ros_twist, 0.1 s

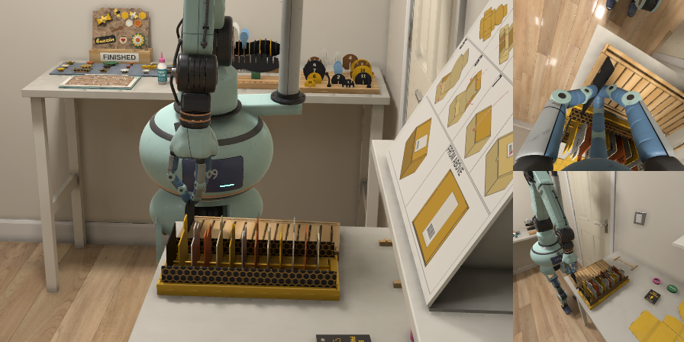R 376 -74 90, -1 -5 -100, 26 96 -5, 0, tips 0 -10 146, 6 3 146, -5 3 146. Base. Camera 1928 -191 689, -93 15 -33, 15 99 1

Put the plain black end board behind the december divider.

twist: {linear: {x: 0.001, y: 0.008, z: 0.155}, angular: {x: 0.00, y: 0.00, z: 0.00}}
gripper: {position: 0.008}
thumb: {thumb_x: 0.000, thumb_y: 0.000, thumb_z: 0.000}
index: {index_x: 0.000, index_y: 0.000, index_z: 0.000}
middle: {middle_x: 0.000, middle_y: 0.000, middle_z: 0.000}
cmd_vel: {linear: {x: 0.000, y: 0.000}, angular: {z: 0.00}}
